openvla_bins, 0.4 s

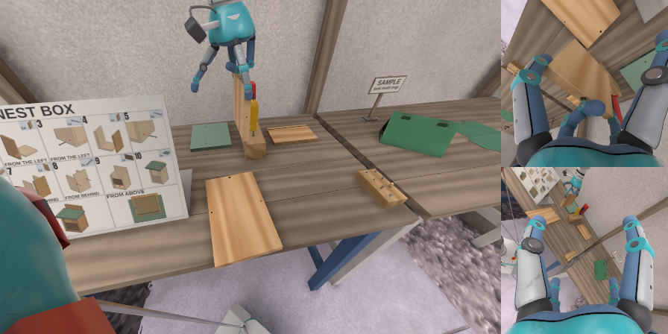R 452 -137 -134, -54 -14 83, 82 -34 47, 126, tips 0 -73 123, 72 0 123, 0 72 123, -72 0 123. L -20 -181 364, 16 70 69, -96 29 -7, 67, tips 0 98 105, 63 0 123, 0 17 79, -64 0 124. Base. Head 35 42. Camera 1244, 0 -74 -67

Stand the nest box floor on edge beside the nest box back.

128 128 128 128 128 128 255 128 128 128 128 128 128 128 128 128 128 128 128 132 133 128 128 143 142 137 128 128 128 128 128 128 128 128 128 128 128 128 128 128 128 128 128
